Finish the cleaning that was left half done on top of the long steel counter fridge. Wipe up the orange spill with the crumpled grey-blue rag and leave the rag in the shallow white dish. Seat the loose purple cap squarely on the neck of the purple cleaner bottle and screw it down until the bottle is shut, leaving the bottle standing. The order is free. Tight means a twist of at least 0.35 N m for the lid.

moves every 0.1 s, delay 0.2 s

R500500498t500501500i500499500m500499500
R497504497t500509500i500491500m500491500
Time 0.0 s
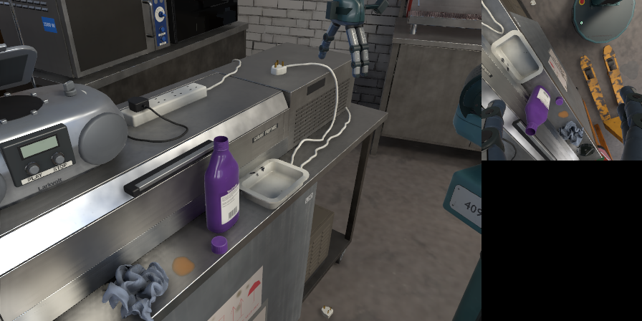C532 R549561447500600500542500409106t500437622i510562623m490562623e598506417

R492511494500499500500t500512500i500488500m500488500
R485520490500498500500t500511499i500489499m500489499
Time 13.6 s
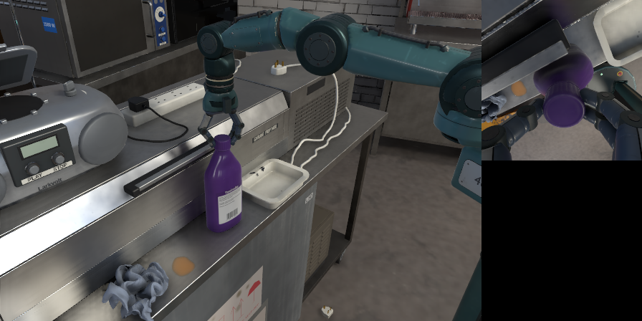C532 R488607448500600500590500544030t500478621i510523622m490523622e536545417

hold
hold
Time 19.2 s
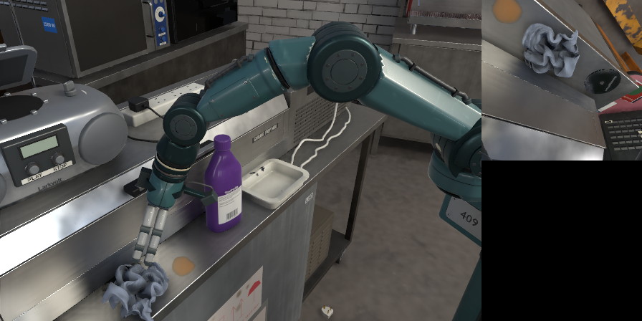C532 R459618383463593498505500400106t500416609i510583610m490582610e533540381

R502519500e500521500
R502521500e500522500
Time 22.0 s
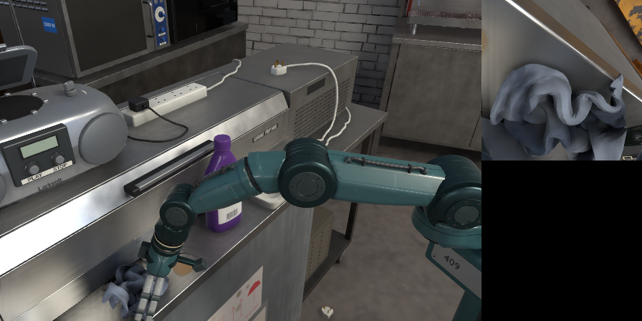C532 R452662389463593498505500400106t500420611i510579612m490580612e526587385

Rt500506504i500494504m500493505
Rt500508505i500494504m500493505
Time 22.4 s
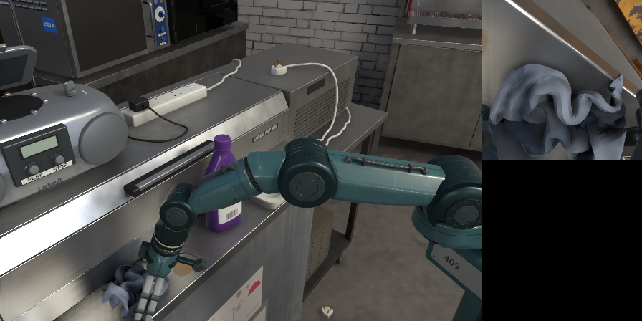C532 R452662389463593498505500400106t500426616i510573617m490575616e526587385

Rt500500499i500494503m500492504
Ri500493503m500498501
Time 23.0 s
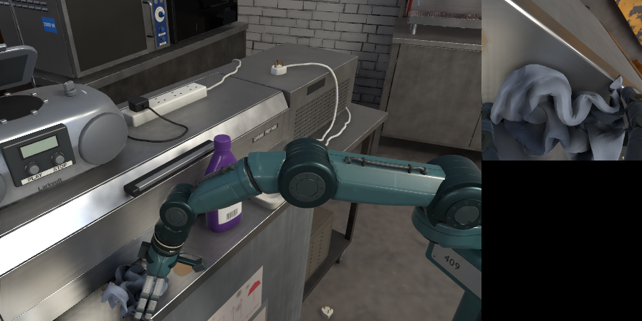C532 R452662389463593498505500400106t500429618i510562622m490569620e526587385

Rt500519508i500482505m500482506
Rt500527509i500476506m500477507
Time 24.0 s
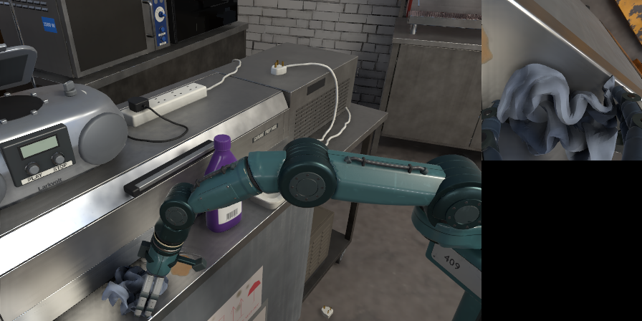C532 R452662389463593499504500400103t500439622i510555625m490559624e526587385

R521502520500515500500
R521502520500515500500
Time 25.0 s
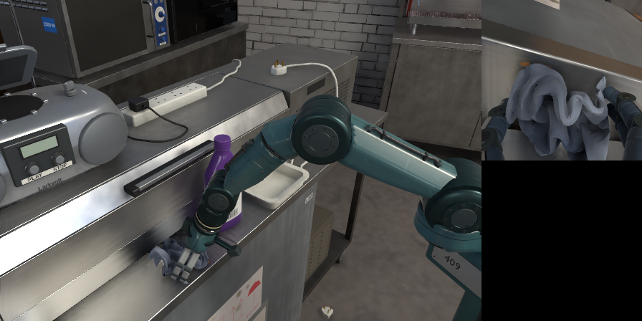C532 R471662410464592512471501404086t500448624i510546624m490550624e532571391

R511501513t500523500i500474498m500479500
R502500501t500523498i500474497m500479499
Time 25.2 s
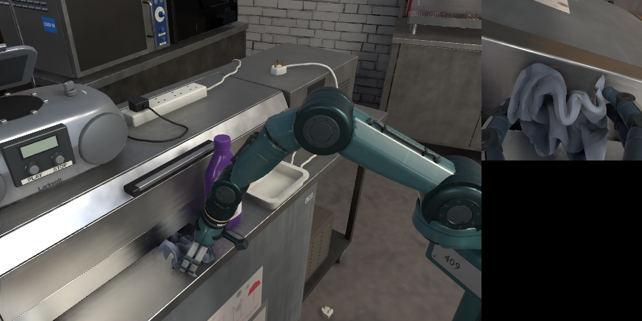C532 R475662414464592512471500404083t500449625i510545624m490549624e534569395

R494500490
R487500482
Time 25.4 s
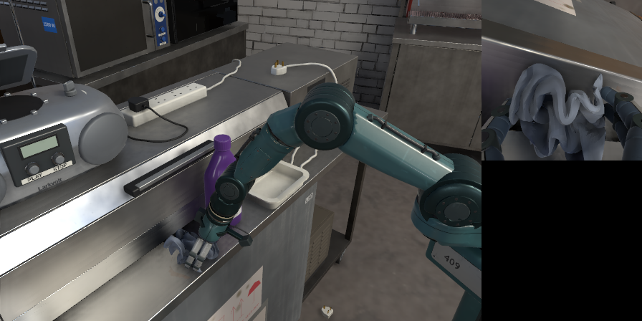C532 R476663417464592512471500404079t500451624i510543624m490546624e534568397

R484500478t500523499i500478498m500485500
R483500477
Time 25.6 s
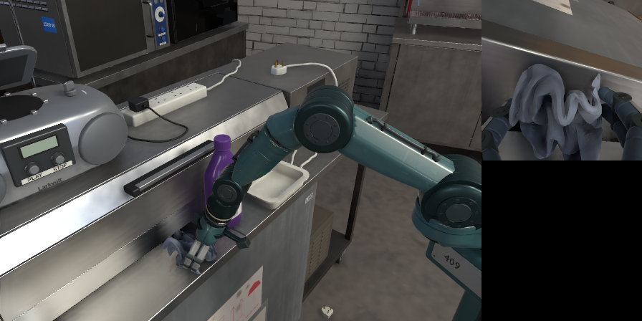C532 R474663414464593511471500404076t500451623i510541624m490542624e534569396

R483500478t500527497i500474496m500481498
R486500481t500527497i500473496m500481498
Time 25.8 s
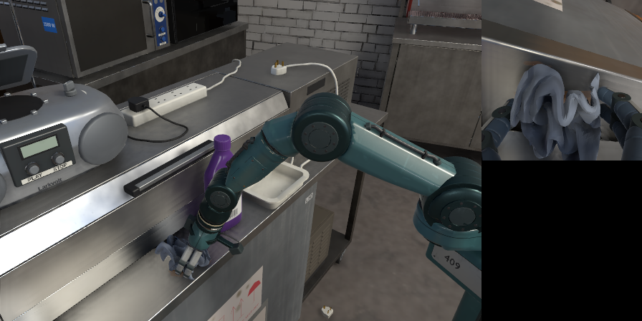C532 R470663409464593511470500404073t500453623i510540624m490541624e532571392

R490500486
R495500491500500500500
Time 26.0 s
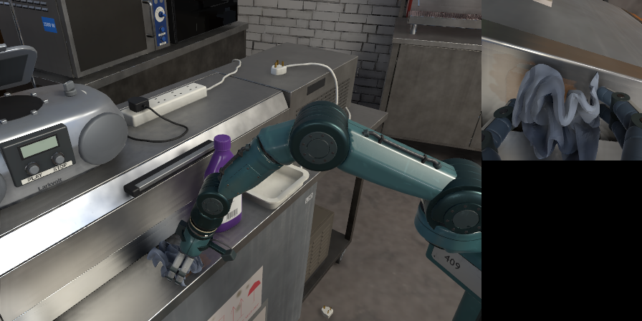C532 R467663404464593511470500404070t500454622i510539624m490540623e531573389

R499500497
hold
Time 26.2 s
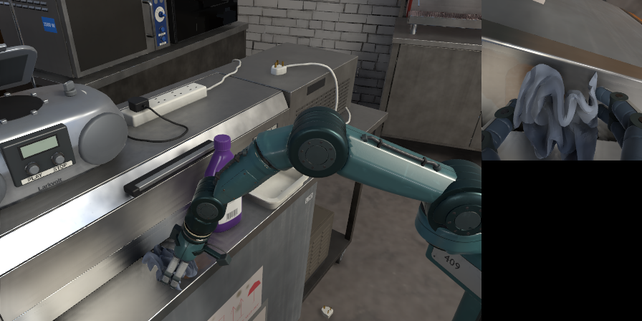C532 R465662402464593511471500404067t500456622i510537624m490538623e530574387

hold
R504492499
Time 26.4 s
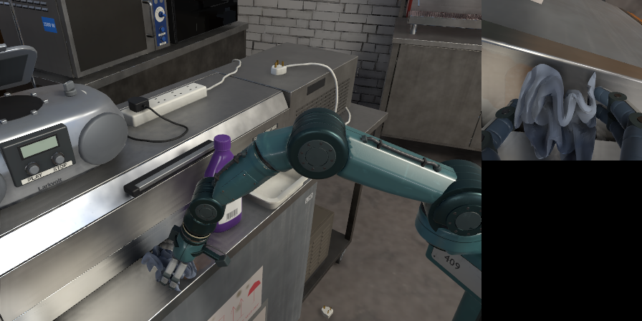C532 R465662401464593511470500405065t500456622i510536624m490537623e530575386

R509485498t500524497i500478496
R521482500t500529494i500475495m500481497
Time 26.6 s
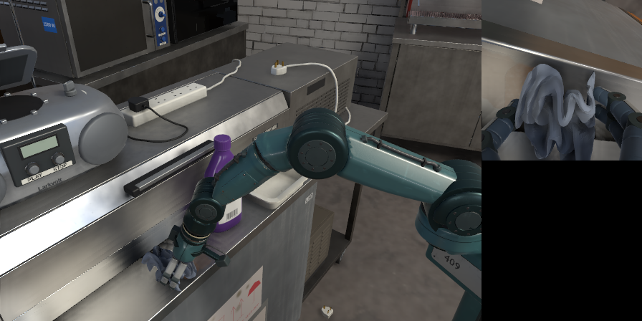C532 R465662401464593511470500404064t500457622i510535624m490536623e530575386

R535484503500501500500
R545486507
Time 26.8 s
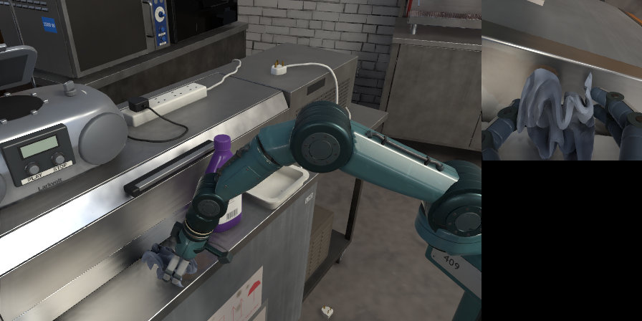C532 R467659401464593511470500404061t500459622i510533624m490535623e531571386

R551489510500502499500
R552491513500502499500
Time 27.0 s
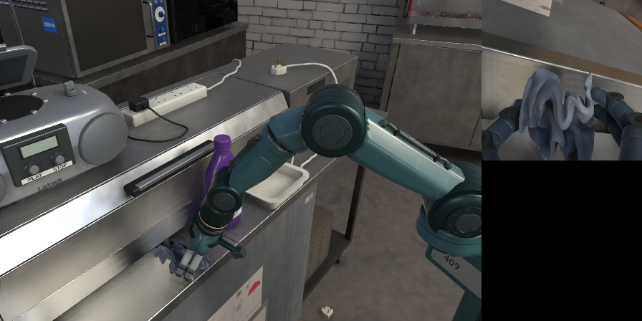C532 R475656402464592512470500405059t500460621i510533624m490535623e535564386

R551491515
R549491519500502500500
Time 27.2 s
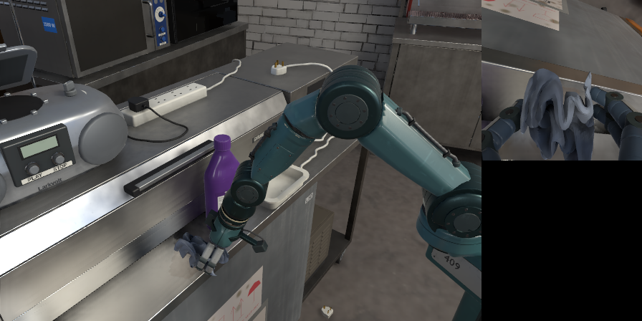C532 R486654404464593512468500405058t500461621i510533624m490534623e540557387

R546492524
R543493528500502499500
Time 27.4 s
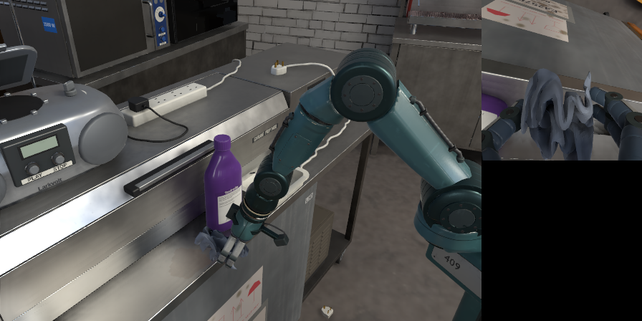C532 R497652407464593513468500405057t500462621i510532624m490534623e545552390

R541493533
R538493536499501499500
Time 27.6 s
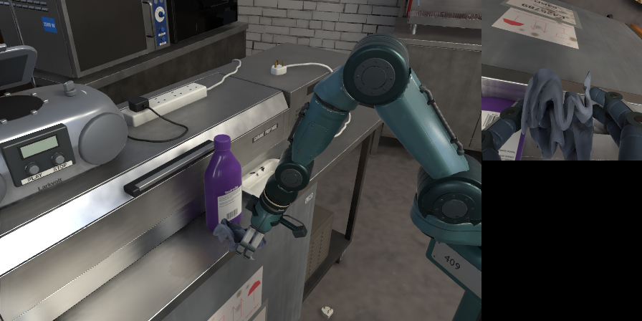C532 R506650413464592513466500406056t500462621i510532624m490534623e550547395

R535494540499502500500
R532495542e533498539
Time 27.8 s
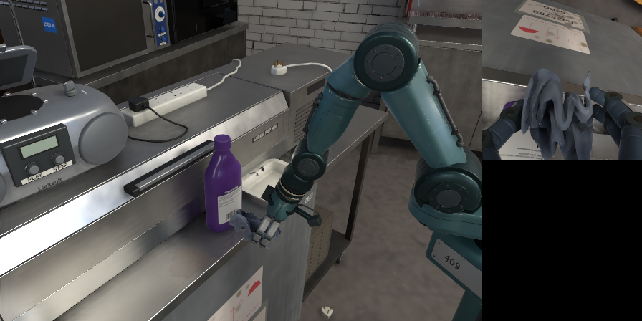C532 R514649420465593514465501406056t500462621i510532624m490534623e556545401

R526496541500501500500e534502538
R518497531e529505529
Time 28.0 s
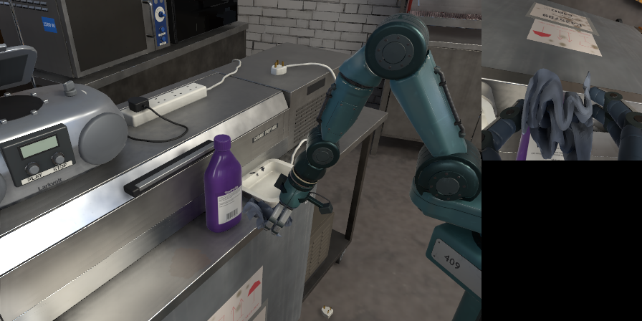C532 R521648429465593513464500407056t500462621i510532624m490533623e562543409

R509499519e518505516
R504499513501500500500e503501507
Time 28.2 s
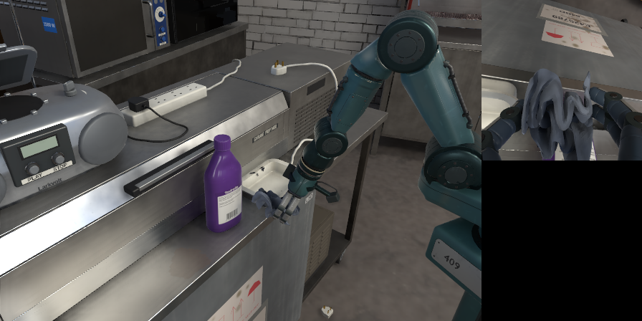C532 R526647438465593514463500407056t500462621i510532624m490533623e569543417

R503500510500500500500e495498503
R503500509e495498502
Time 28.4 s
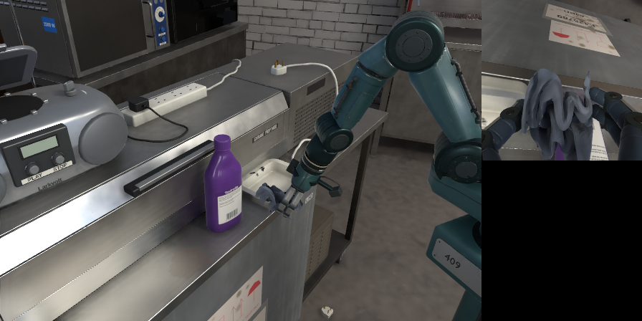C532 R528647442465593514464500407056t500462621i510532624m490533623e573544421

R504499510e497500503
R505499511e499500504
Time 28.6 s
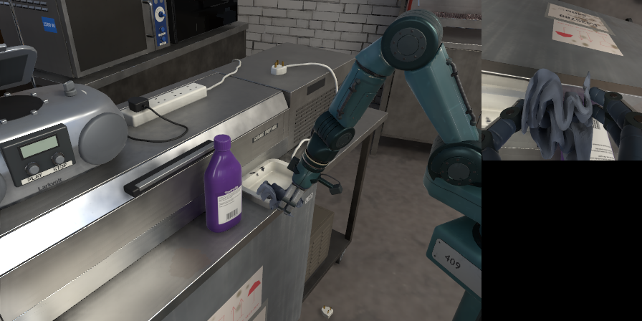C532 R528647444465593514463500407056t500462621i510532624m490533623e572544422

R504499518e500502507
R503499529500501500500
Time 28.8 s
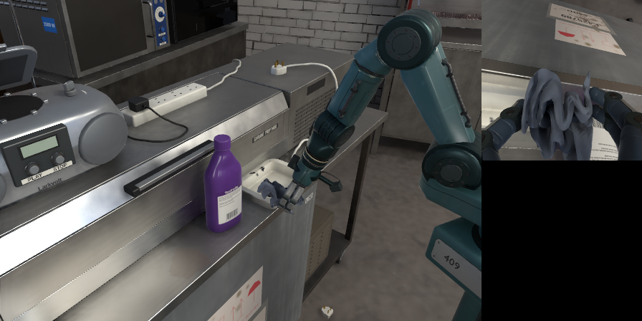C532 R529647446465593514463500407056t500462621i510532624m490533623e572544422

R502500538
R499501544
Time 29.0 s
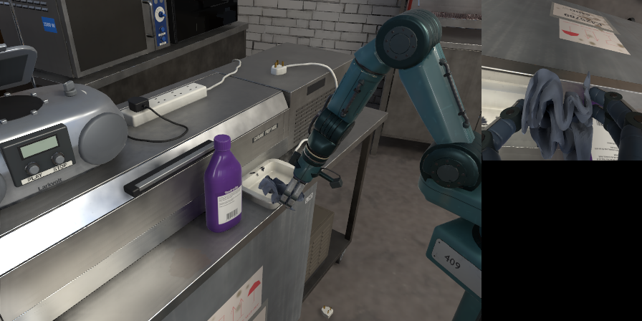C532 R530647451465593514463500407056t500462621i510532624m490533623e572544424

R495501548
R494501547
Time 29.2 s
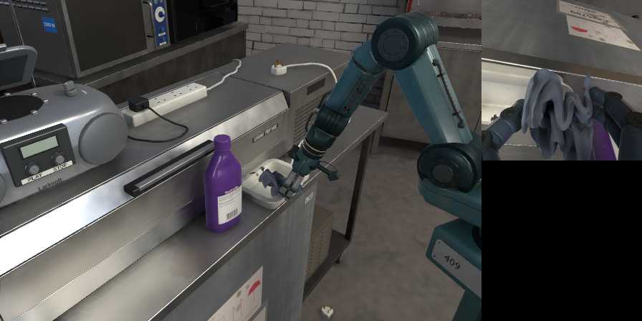C532 R530647460465593513463499407056t500462621i510532624m490533623e572546428

R495501541
R496501530
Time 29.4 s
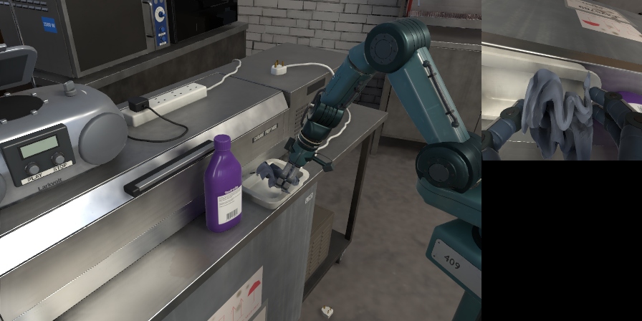C532 R528647471465593513463499407056t500462621i510532624m490533623e571549433

R497500520
R499499510501500500500
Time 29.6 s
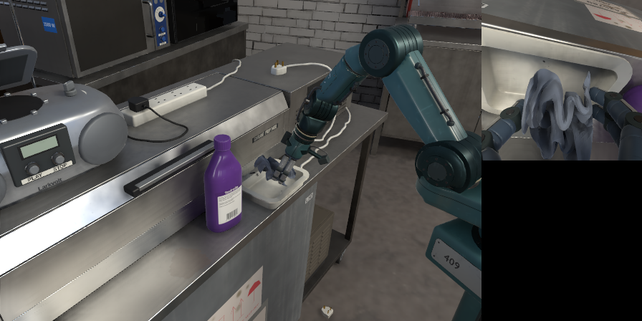C532 R527648479465593513463499407056t500462621i510532624m490533623e570553437

hold
hold
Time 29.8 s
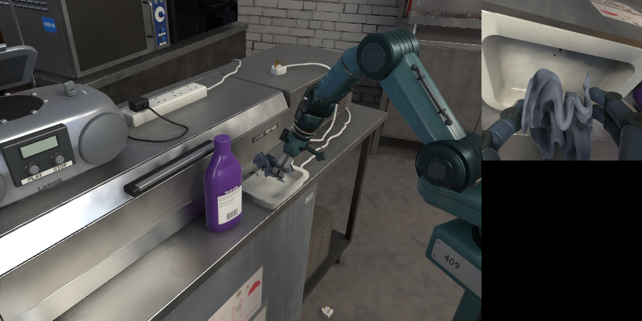C532 R527648483465593514463500407056t500462621i510532624m490533623e570555440

hold
R500500499
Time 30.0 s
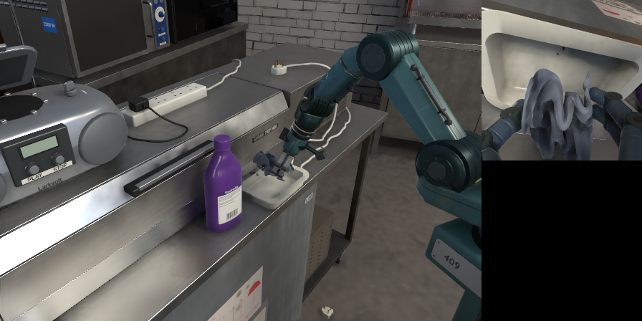C532 R527648483466593514463500407056t500462621i510532624m490533623e570556440

R500501499
R499508499
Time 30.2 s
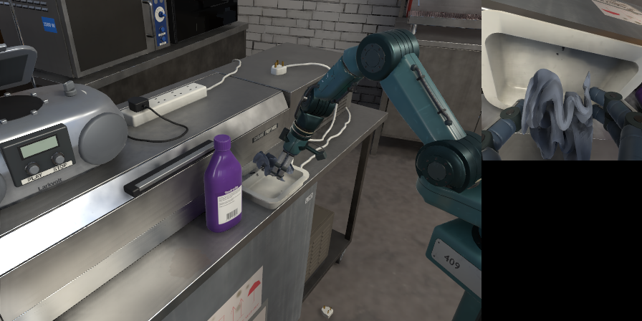C532 R527648483465593514463500407056t500462621i510532624m490533623e570556440

R499515499
R499520499
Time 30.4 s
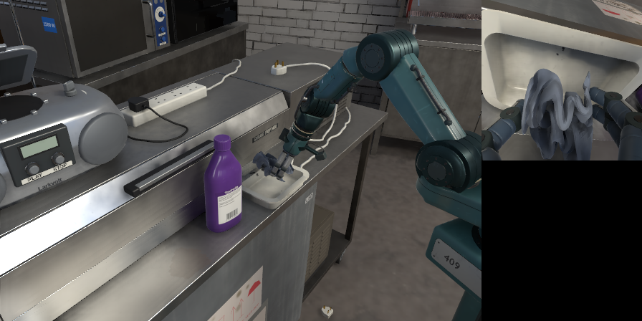C532 R527649483465593514463500407056t500462621i510532624m490533623e570556440

R500521498t500519497i500482497m500487498
R499519498t500506500i500494500m500495500
